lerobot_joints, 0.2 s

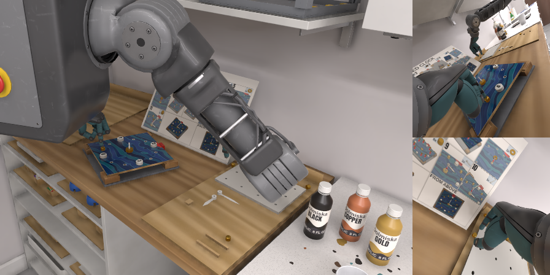R joints 5 45 -23 109 11 -73 62, 504 -346 973, 0 1 -100, 88 -47 0, 14, tips 15 27 125, 15 68 126, 6 43 74, -10 40 66. L joints 47 49 -83 96 115 -27 -70, 455 79 960, 7 -32 -95, -19 93 -33, 0, tips 21 -44 80, 17 -47 124, 7 -44 74, -10 -40 66. Torso joints 621. Base. Camera -503 -438 1522, 88 15 -45, 20 -98 6
{"right_j1.pos": 4.7, "right_j2.pos": 44.6, "right_j3.pos": -23.3, "right_j4.pos": 108.7, "right_j5.pos": 10.8, "right_j6.pos": -72.8, "right_j7.pos": 61.7, "right_grip.pos": 14, "right_thumb_x.pos": 15.2, "right_thumb_y.pos": 26.6, "right_thumb_z.pos": 124.6, "right_index_x.pos": 15.1, "right_index_y.pos": 67.5, "right_index_z.pos": 125.6, "right_middle_x.pos": 6.2, "right_middle_y.pos": 43.4, "right_middle_z.pos": 74.0, "right_ring_x.pos": -9.8, "right_ring_y.pos": 40.0, "right_ring_z.pos": 65.7, "left_j1.pos": 46.8, "left_j2.pos": 49.2, "left_j3.pos": -82.6, "left_j4.pos": 96.0, "left_j5.pos": 115.2, "left_j6.pos": -26.7, "left_j7.pos": -70.3, "left_grip.pos": 0, "left_thumb_x.pos": 20.9, "left_thumb_y.pos": -44.1, "left_thumb_z.pos": 80.2, "left_index_x.pos": 17.3, "left_index_y.pos": -47.4, "left_index_z.pos": 124.4, "left_middle_x.pos": 6.6, "left_middle_y.pos": -43.8, "left_middle_z.pos": 74.4, "left_ring_x.pos": -9.7, "left_ring_y.pos": -40.3, "left_ring_z.pos": 66.2, "t1.pos": 620.9, "forward.pos": 0.0, "left.pos": 0.0, "turn_left.pos": 0.0}

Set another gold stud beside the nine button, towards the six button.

{"right_j1.pos": 3.9, "right_j2.pos": 44.4, "right_j3.pos": -22.6, "right_j4.pos": 105.8, "right_j5.pos": 9.9, "right_j6.pos": -70.4, "right_j7.pos": 62.5, "right_grip.pos": 14, "right_thumb_x.pos": 15.5, "right_thumb_y.pos": 25.9, "right_thumb_z.pos": 124.6, "right_index_x.pos": 15.0, "right_index_y.pos": 67.1, "right_index_z.pos": 125.6, "right_middle_x.pos": 6.1, "right_middle_y.pos": 43.6, "right_middle_z.pos": 74.2, "right_ring_x.pos": -9.9, "right_ring_y.pos": 40.2, "right_ring_z.pos": 65.1, "left_j1.pos": 46.8, "left_j2.pos": 49.3, "left_j3.pos": -82.6, "left_j4.pos": 96.0, "left_j5.pos": 115.2, "left_j6.pos": -26.7, "left_j7.pos": -70.3, "left_grip.pos": 0, "left_thumb_x.pos": 20.9, "left_thumb_y.pos": -44.3, "left_thumb_z.pos": 80.0, "left_index_x.pos": 16.9, "left_index_y.pos": -48.3, "left_index_z.pos": 125.0, "left_middle_x.pos": 6.7, "left_middle_y.pos": -43.8, "left_middle_z.pos": 74.4, "left_ring_x.pos": -9.9, "left_ring_y.pos": -39.8, "left_ring_z.pos": 67.0, "t1.pos": 620.9, "forward.pos": 0.0, "left.pos": 0.0, "turn_left.pos": 0.0}
